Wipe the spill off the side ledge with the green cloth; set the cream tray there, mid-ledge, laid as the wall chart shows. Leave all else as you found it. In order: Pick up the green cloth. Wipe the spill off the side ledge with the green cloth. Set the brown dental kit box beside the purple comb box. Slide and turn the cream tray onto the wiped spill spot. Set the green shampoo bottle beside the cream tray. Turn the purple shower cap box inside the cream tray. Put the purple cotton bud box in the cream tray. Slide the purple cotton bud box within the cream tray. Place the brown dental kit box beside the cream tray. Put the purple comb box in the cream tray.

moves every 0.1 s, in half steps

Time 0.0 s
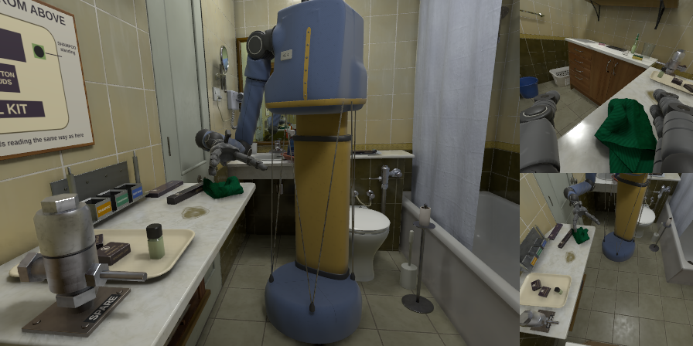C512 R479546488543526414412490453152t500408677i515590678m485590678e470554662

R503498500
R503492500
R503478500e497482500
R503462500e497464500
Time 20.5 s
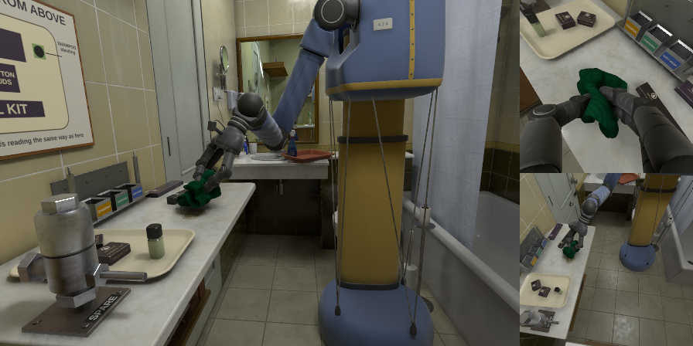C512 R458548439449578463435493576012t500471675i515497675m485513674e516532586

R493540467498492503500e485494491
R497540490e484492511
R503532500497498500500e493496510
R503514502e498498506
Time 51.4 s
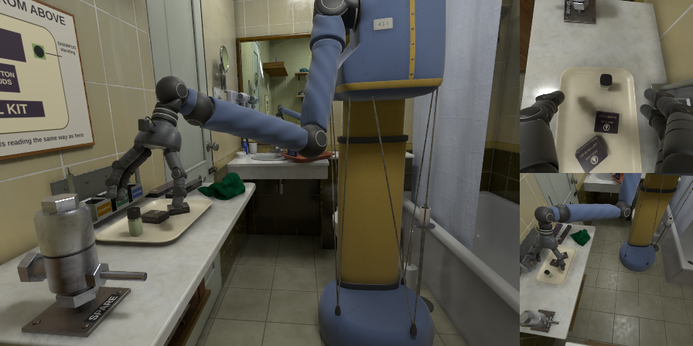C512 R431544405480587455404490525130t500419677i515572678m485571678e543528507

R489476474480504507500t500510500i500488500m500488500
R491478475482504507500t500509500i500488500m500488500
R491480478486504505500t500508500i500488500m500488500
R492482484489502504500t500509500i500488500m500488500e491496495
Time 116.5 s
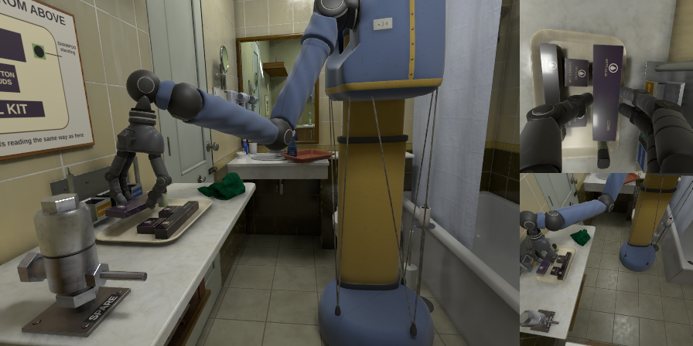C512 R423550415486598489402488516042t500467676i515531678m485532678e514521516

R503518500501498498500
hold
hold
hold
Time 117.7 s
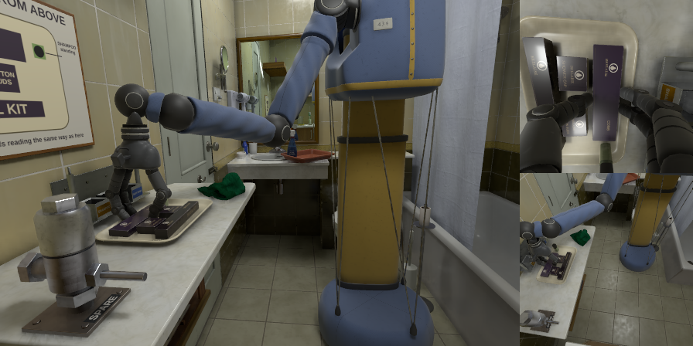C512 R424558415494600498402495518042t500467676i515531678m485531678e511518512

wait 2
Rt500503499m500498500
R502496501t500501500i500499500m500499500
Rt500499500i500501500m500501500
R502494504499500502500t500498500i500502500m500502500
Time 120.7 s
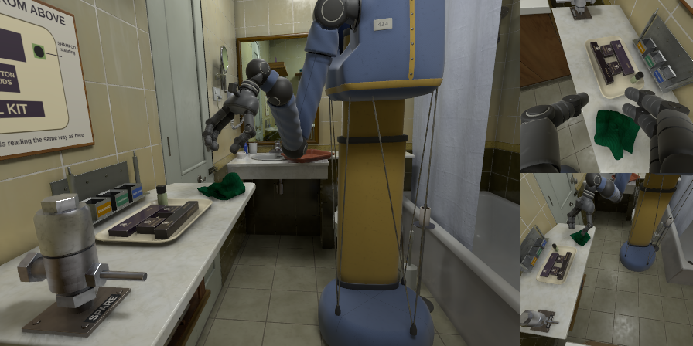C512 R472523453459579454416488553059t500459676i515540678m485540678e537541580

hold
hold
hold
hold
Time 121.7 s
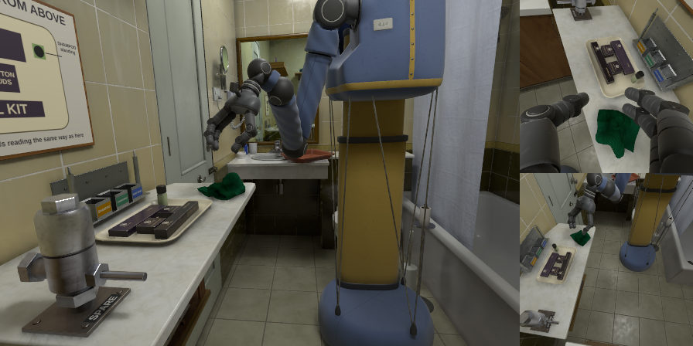C512 R473522454460579454416488553059t500459676i515540678m485540678e537541581

done
